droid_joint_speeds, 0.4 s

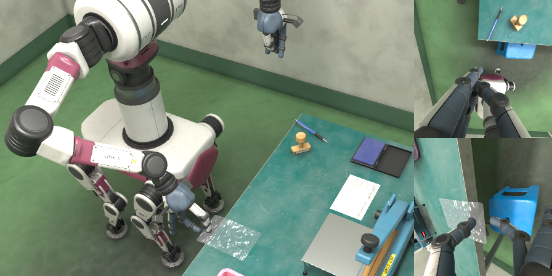R joints 116 73 42 117 -144 -39 -106, 563 -395 5, 56 0 -83, -83 0 -56, 25, tips 0 -22 145, 23 103 129, 0 20 147, -23 103 129. L joints 152 22 45 108 -49 -62 147, 517 119 244, 0 0 -100, 0 -100 0, 0, tips 0 -14 142, 23 -9 156, 0 -27 158, -23 -9 156. Torso joints 146. Camera 1226 -1113 1268, -46 56 -69, 83 54 -12

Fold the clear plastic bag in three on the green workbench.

[-0.02, -0.01, 0.00, -0.01, -0.04, 0.00, 0.03, 0.80, 0.000, 0.000, 0.000, 0.000, 0.000, 0.000, 0.000, 0.000, 0.000, 0.000, 0.000, 0.000, 0.00, 0.00, 0.00, 0.00, 0.00, 0.00, 0.00, 1.00, 0.000, -0.002, -0.004, 0.000, 0.000, 0.000, 0.000, 0.000, 0.000, 0.000, 0.000, 0.000, 0.000]
